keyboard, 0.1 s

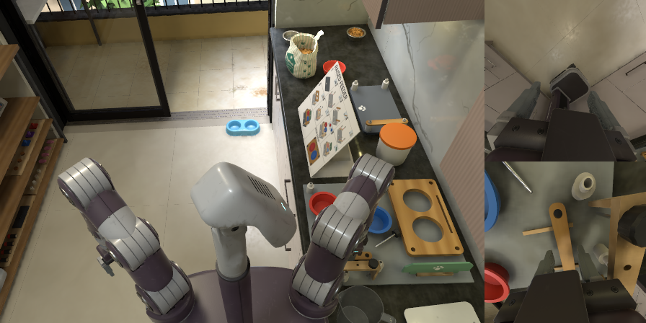R 311 1213 597, 0 100 1, 2 1 -100, 46. L -415 1116 535, 0 100 0, 75 0 67, 94. Base. Camera 1260, -3 77 64, 100 4 0

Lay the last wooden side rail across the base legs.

R> f8
